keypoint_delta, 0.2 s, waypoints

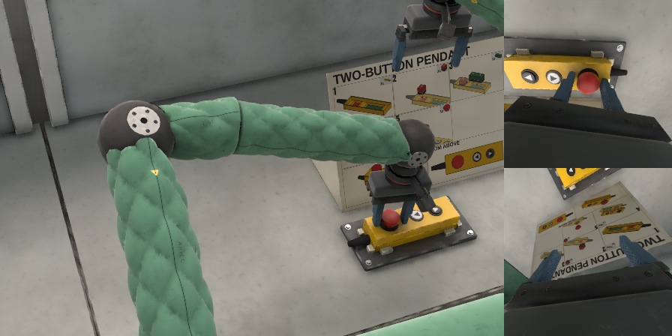R 371 908 1164, 0 100 0, -99 0 -16, 110. L 317 1150 968, 0 100 -1, -99 0 -16, 47. Camera 1222, 3 72 69, 100 -3 0

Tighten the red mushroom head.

R499500500502499499502500499 L499499499550500503453500501
